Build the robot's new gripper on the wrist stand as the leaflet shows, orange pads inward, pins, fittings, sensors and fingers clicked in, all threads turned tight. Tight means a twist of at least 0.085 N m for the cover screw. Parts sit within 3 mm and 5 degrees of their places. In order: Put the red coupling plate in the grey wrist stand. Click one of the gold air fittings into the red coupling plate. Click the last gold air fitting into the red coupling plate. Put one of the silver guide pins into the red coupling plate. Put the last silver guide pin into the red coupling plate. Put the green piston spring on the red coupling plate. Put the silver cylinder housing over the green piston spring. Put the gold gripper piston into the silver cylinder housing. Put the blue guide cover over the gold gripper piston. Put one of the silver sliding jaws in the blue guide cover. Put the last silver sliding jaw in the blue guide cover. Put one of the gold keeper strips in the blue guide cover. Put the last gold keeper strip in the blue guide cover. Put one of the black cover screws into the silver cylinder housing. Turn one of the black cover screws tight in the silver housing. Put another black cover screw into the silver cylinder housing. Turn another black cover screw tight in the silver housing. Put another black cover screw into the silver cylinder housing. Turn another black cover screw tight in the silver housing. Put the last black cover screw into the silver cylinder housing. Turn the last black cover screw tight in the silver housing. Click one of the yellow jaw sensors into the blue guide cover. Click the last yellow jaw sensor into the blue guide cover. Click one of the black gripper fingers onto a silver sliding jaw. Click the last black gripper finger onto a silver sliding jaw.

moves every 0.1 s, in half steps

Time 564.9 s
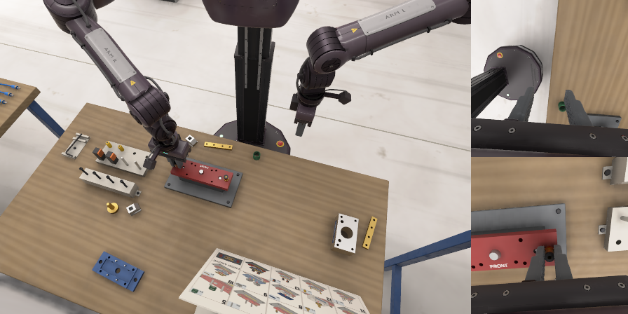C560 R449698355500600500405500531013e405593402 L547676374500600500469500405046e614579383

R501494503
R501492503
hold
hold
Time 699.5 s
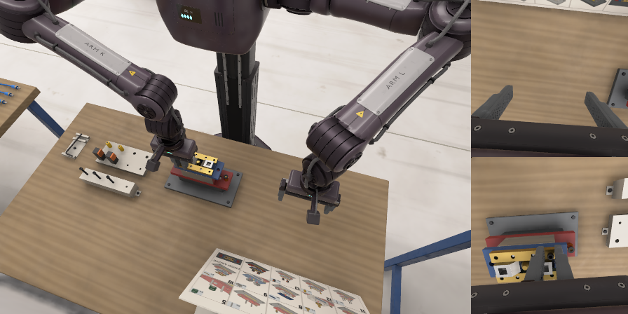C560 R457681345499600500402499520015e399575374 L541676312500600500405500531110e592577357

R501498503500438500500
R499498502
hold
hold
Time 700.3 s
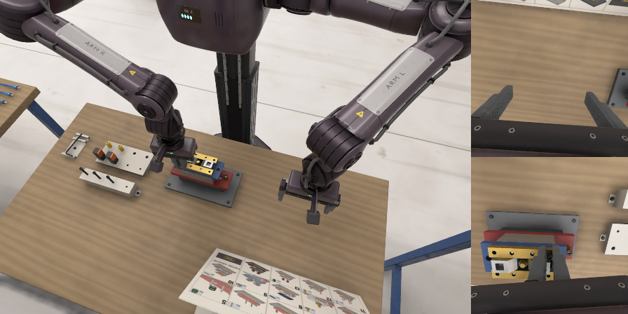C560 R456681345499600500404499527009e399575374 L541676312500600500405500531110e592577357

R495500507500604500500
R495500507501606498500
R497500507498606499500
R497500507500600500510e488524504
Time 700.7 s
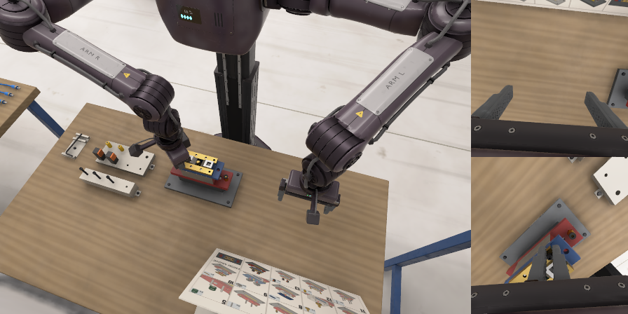C560 R455681346500600500453500588009e395581376 L541676312500600500405500531110e592577357

R498500506500562500506
R499500504500520500500
hold
R499498502500492500500
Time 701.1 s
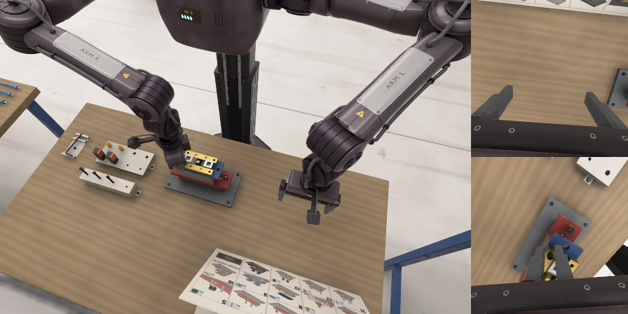C560 R456681346500600500469500595015e395583376 L541676312500600500405500531110e593577357

R499498502500454500500
R502498501500414500500
R503498499500396500500
R503498497500392500500e520468493
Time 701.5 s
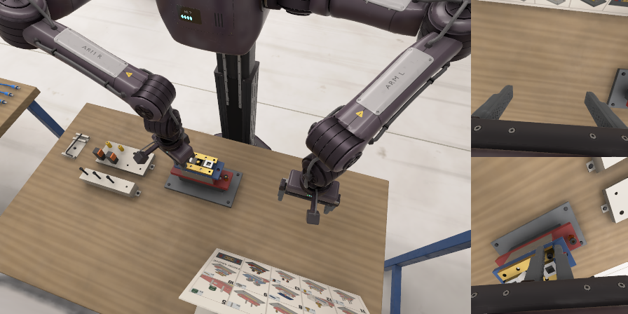C560 R456681346500600500418499557015e397579375 L541676312500600500405500531110e592577357

R503498499500394500500
R504498501500402500485
R501500503501438498500
hold
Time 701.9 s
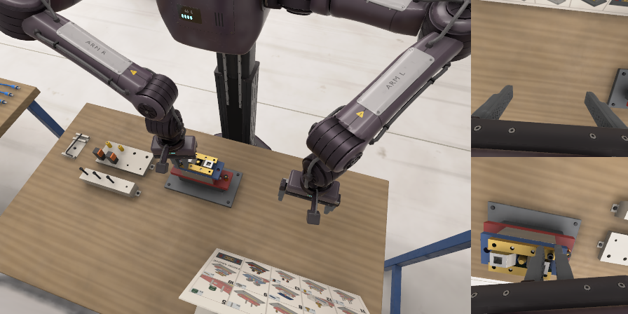C560 R457681345500600500400500503015e400574374 L541676312500600500405500531110e592577357

R499498504500498500500
hold
hold
hold
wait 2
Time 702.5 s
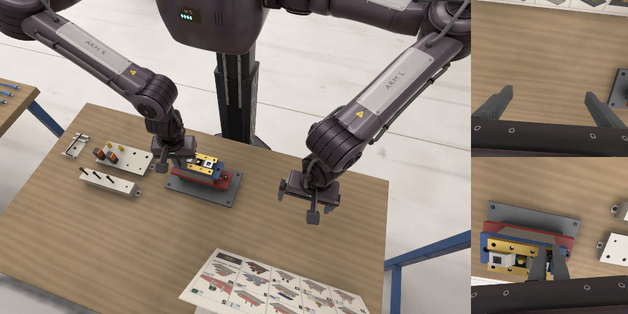C560 R457681345500600500400500503009e400574374 L541676312500600500405500531110e592577357

R497498503498546499500
R494498504498592499500e486522503
R493498506500606500500
R495498507500606500500
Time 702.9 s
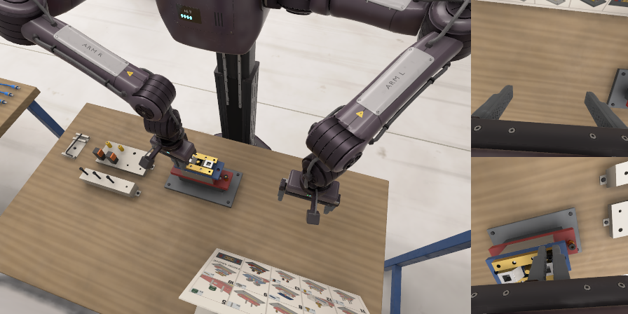C560 R456681345500600500416500555009e397578375 L541676312500600500405500531110e592577357

R497498507500606500500
R497498507500600500510e488528504
R498498506500562500506e493510502
hold
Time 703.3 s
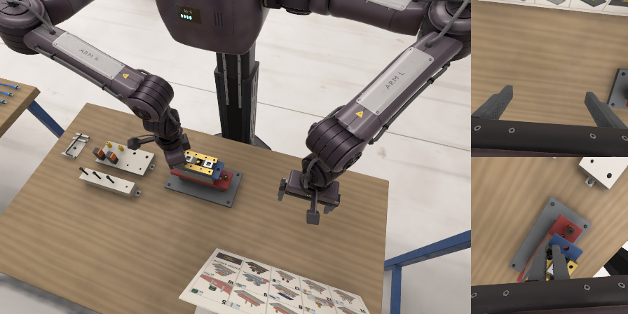C560 R455681346500600500469500595009e395583376 L541675312500600500405500531110e592577357

R499498504500502500500
R499500502500492500500
R500500500500454500500
R501498498500414500500
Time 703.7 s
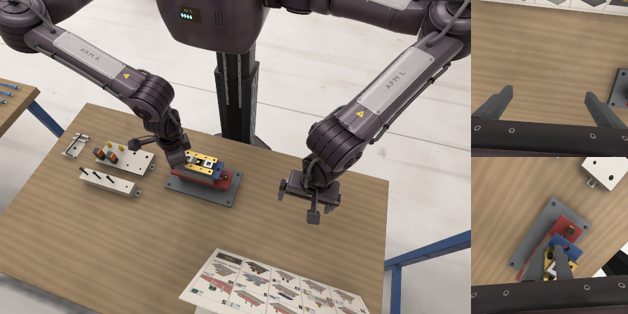C560 R456681346500600500456500590015e395582376 L541676312500600500405500531110e592577357

R503498499500396500500
R503498499500394500500e517472494
R504498501500392500500
R504498501500400500485e519472495
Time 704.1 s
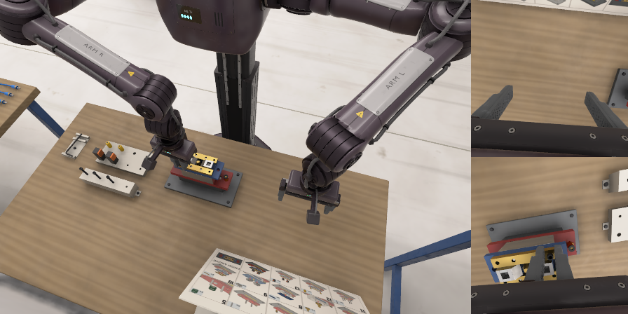C560 R457681345499600500404499529015e399576375 L541676312500600500405500531110e592577357

R501498503501440498500
R499500502501480498500
R499500504
hold
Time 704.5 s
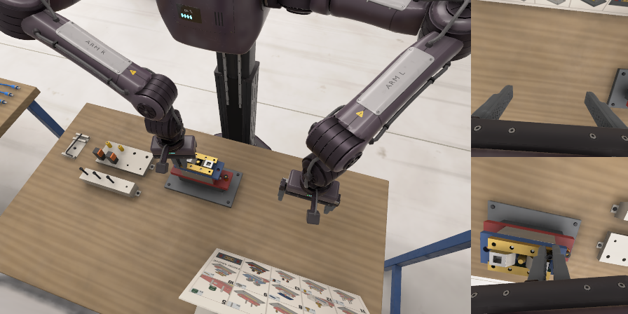C560 R457681345500600500400500502008e400573374 L541676312500600500405500531110e592577357

hold
R499500504500508500500
R497500503498546499500
R494500504498586499500
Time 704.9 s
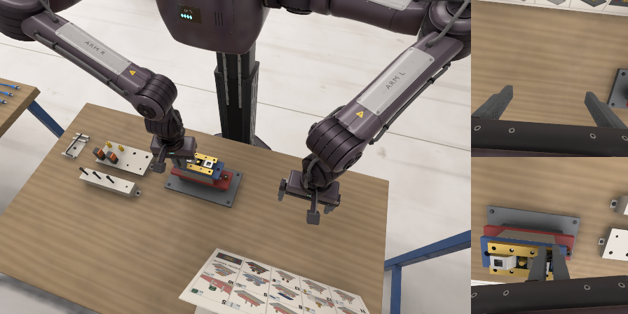C560 R457681345500600500402500518008e399575375 L541676312500600500405500531110e592577357

R493500506500604500500e486526503
R495500507500608500500e493526502
R495500507500608500500e488528504
R497500507500600500510
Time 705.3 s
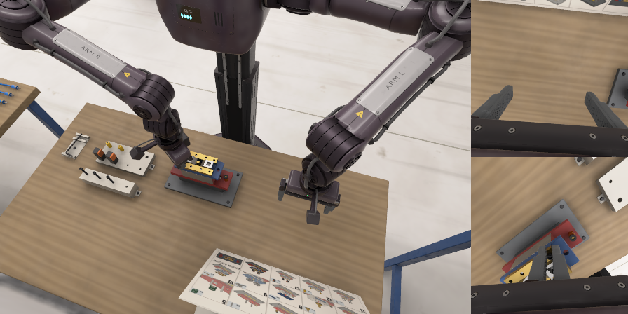C560 R456681346500600500445500584008e395581376 L541676312500600500405500531110e592577357

R498500506500560500506
R499500504500520500500
hold
R499498502500492500500
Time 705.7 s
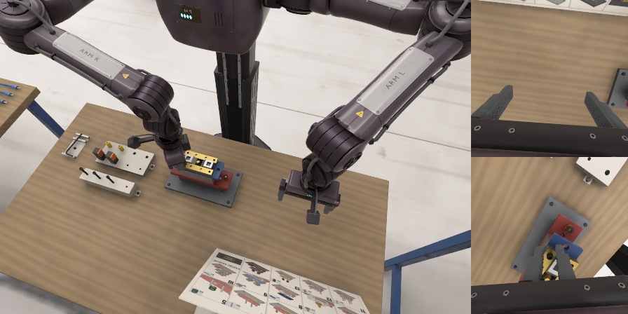C560 R455681346500600500470500595018e395583376 L541676312500600500405500531110e592577357

R500498500500454500500
R501498498500412500500
R503498499500396500500e520472493
R504498500500394500500
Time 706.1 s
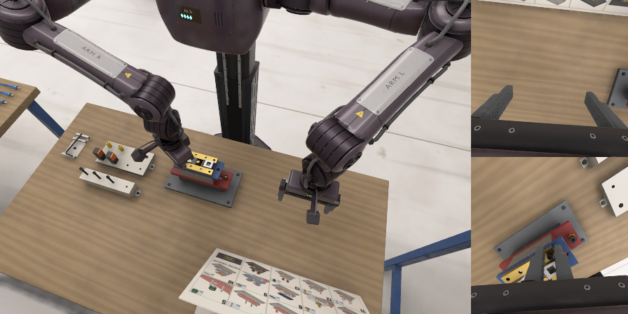C560 R456681346500600500424500565014e397579375 L541676312500600500405500531110e592577357

R504498501500392500500
R504498501501400498486e519472495
R501500503501440498500
R499498502500480500500
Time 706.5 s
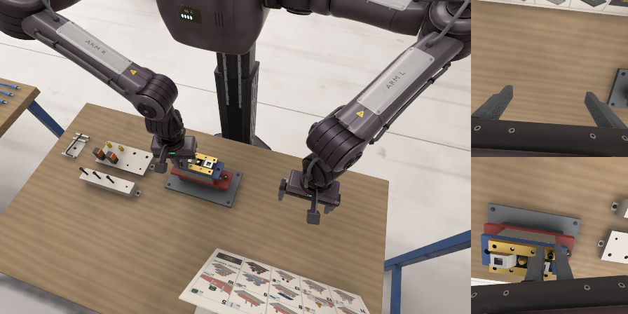C560 R457681345500600500400500504014e400573374 L541675312500600500405500531110e592577357

hold
hold
hold
R499498502498508499500
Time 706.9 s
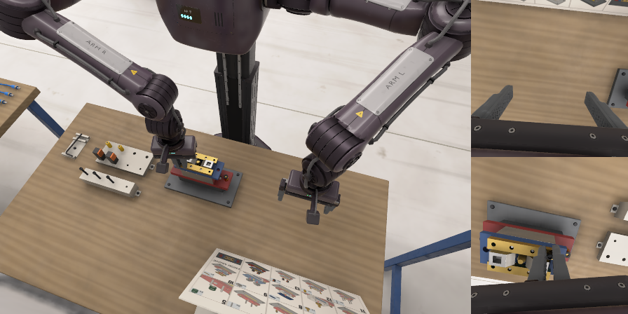C560 R457681345499600501400499502009e401573374 L541676312500600500405500531110e592577357

R497498503498546499500
R494498504498586499500
R494498504500604500500
R495498507500608500500e483528504
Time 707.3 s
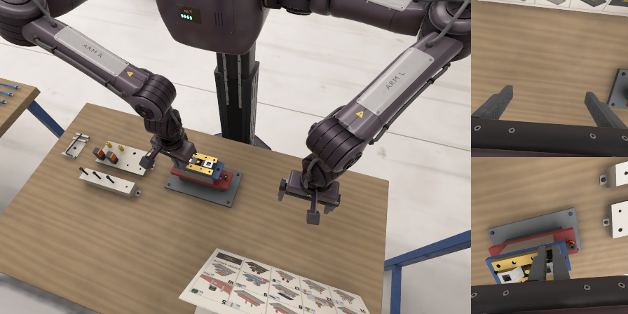C560 R456681346500600500416500555009e397578375 L541676312500600500405500531110e592577357

R495498507498606499500e485524505
R497498507500598500510e488524504
R498498506500562500506
hold
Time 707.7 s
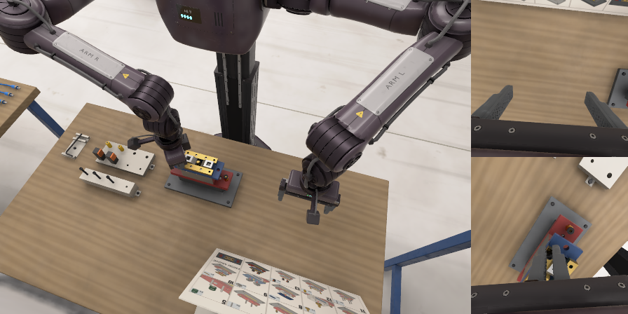C560 R455681346500600500469500595008e394583376 L541676312500600500405500531110e592577357

hold
R499498504500500500500
hold
R499500504500492500500
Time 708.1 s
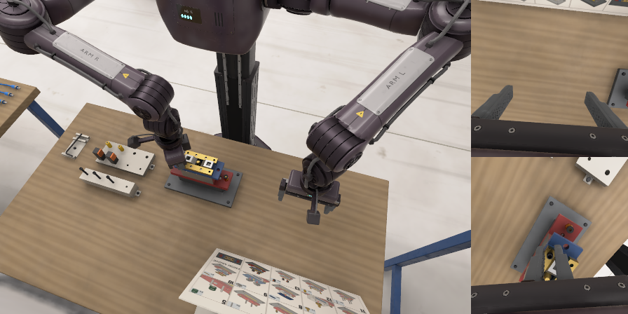C560 R456681346500600500470500595015e394583376 L541676312500600500405500531110e592577357

R500500500500454500500
R501498498500414500500
R503498499500396500500e520468493
R504498500500392500500
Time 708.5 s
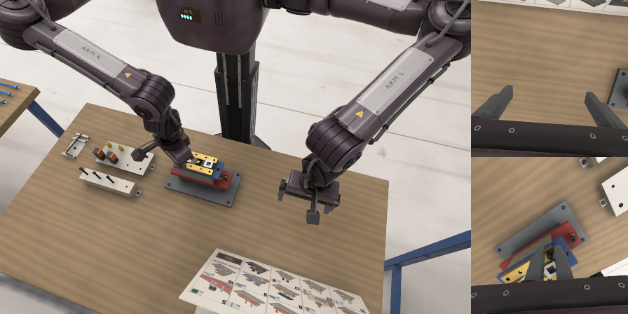C560 R456681346500600500424500565015e397579375 L541676312500600500405500531110e592577357

R504498500500392500500
R504498501500400500485
R501500503500440500500
R499500502501480498500
